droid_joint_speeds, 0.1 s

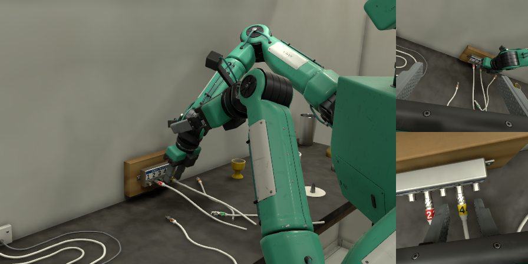R joints -45 121 19 120 67 -58 -69, 519 -455 72, 27 -31 -91, -76 -65 0, 36. L joints 62 26 -36 127 -115 74 40, 516 -10 379, 44 -81 -39, -76 -57 31, 110. Torso joints 585. Camera 660 935 605, -15 -95 -26, -99 14 4

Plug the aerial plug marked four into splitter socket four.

[0.29, 0.00, -0.01, 0.18, 0.18, -0.18, -0.04, 0.67, 0.00, 0.00, 0.00, 0.00, 0.00, 0.00, 0.00, 0.00, 0.000]
